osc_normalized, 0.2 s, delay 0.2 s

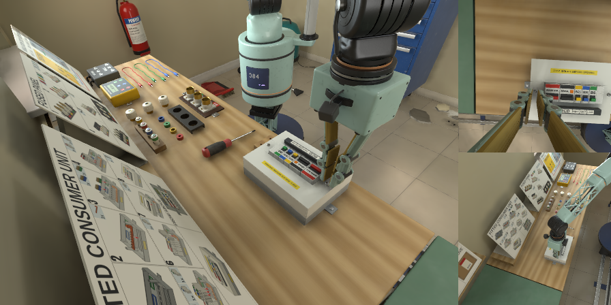R 855 467 102, 0 0 -100, -52 -85 0, 13. Base. Camera 1275 465 534, -63 -39 -67, -44 89 -10

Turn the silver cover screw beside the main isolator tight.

[0.009, 0.007, -0.005, 0.001, 0.005, -0.463, 0.91, 0.000, 0.000, 0.000]
